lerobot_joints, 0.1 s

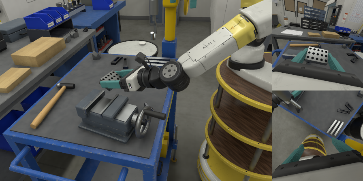R joints 0 -1 0 87 -9 94 -1, 459 -230 1284, 0 0 -100, 0 -100 0, 110. L joints -8 50 6 78 -89 -38 52, 819 -182 1075, 47 -83 -29, -87 -48 -4, 76. Camera 1033 440 1475, -37 -73 -58, -87 49 -6
{"right_j1.pos": 0.0, "right_j2.pos": -1.2, "right_j3.pos": -0.1, "right_j4.pos": 86.8, "right_j5.pos": -9.2, "right_j6.pos": 94.2, "right_j7.pos": -0.9, "right_grip.pos": 100, "left_j1.pos": -8.0, "left_j2.pos": 50.4, "left_j3.pos": 6.4, "left_j4.pos": 77.5, "left_j5.pos": -89.2, "left_j6.pos": -38.2, "left_j7.pos": 52.4, "left_grip.pos": 69}

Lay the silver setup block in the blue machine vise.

{"right_j1.pos": 0.0, "right_j2.pos": -1.2, "right_j3.pos": -0.2, "right_j4.pos": 86.8, "right_j5.pos": -9.2, "right_j6.pos": 94.3, "right_j7.pos": -0.9, "right_grip.pos": 100, "left_j1.pos": -12.8, "left_j2.pos": 51.8, "left_j3.pos": -2.8, "left_j4.pos": 67.6, "left_j5.pos": -105.3, "left_j6.pos": -39.6, "left_j7.pos": 76.0, "left_grip.pos": 60}
